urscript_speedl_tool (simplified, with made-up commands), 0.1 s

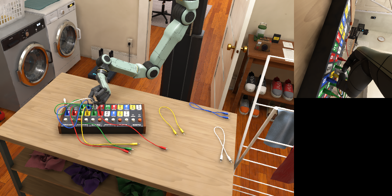R -240 894 1112, -58 49 -65, 75 2 -66, 0, tips 25 42 129, 25 65 131, 8 54 75, -13 52 67. Base. Camera 993, 4 60 80, 100 -6 0

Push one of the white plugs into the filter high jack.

speedl(in_tool([0.007, 0.000, -0.017, 0.02, -0.87, -0.08]), a=5)
rq_move(255)
set_thumb([0.000, 0.000, 0.000])
set_index([0.000, 0.000, 0.000])
set_middle([0.000, 0.000, 0.000])
set_ring([0.000, 0.000, 0.000])
set_base([0.000, 0.000, 0.00])
